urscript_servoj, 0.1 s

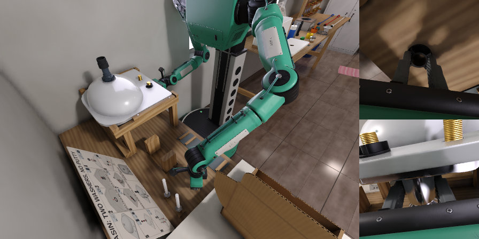R joints -22 -6 -12 108 16 11 -26, 513 -126 175, 99 8 12, 8 -100 -1, 44. L joints 64 45 -100 60 88 -57 -24, 640 442 17, 0 0 -100, -67 -75 1, 26. Torso joints 704. Base. Camera 879 667 751, -43 -56 -70, -76 65 -5
servoj([-0.3796, -0.0982, -0.2052, 1.8841, 0.2875, 0.1840, -0.4459]) # right
rq_move(153) # right
servoj([1.1241, 0.7805, -1.7453, 1.0482, 1.5288, -0.9898, -0.4202]) # left
rq_move(195) # left
set_torso([0.704])
set_base([0.000, 0.000, 0.0000])

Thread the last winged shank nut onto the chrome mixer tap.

servoj([-0.3801, -0.1050, -0.2057, 1.8871, 0.2831, 0.1886, -0.4516]) # right
rq_move(197) # right
servoj([1.1653, 0.8137, -1.7482, 1.1483, 1.4909, -1.0311, -0.3011]) # left
rq_move(207) # left
set_base([0.000, 0.000, -0.0003])
